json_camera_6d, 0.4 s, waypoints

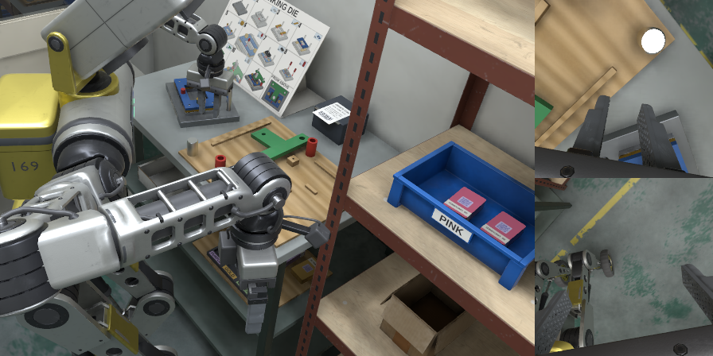R -29 165 839, -10 76 64, 16 65 -74, 110. L -155 -180 1536, -10 75 66, -95 -28 18, 29. Base. Camera 985, 10 -76 -65
{"right": {"position": [-0.029, 0.165, 0.839], "rotation": [0.982, -0.035, 0.186, 0.163, 0.651, -0.741], "gripper": 0.110}, "left": {"position": [-0.155, -0.180, 1.536], "rotation": [-0.311, 0.603, -0.735, -0.945, -0.275, 0.175], "gripper": 0.029}, "base": [0.000, 0.000, 0.000]}

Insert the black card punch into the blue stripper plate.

{"right": {"position": [-0.029, 0.165, 0.839], "rotation": [0.982, -0.035, 0.186, 0.163, 0.651, -0.741], "gripper": 0.110}, "left": {"position": [-0.089, -0.092, 1.434], "rotation": [-0.206, 0.622, -0.755, -0.973, -0.209, 0.094], "gripper": 0.029}, "base": [0.000, 0.000, 0.000]}
